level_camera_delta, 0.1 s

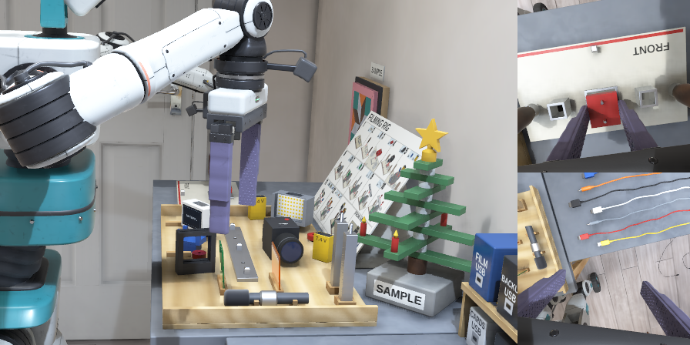R -19 283 947, 0 100 0, -24 0 -97, 128. L -76 493 1880, 0 100 0, -12 0 99, 49. Base. Camera 535, 1 24 97, 100 -5 0

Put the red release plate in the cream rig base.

R500500500 L500502499500500500486 B500500500
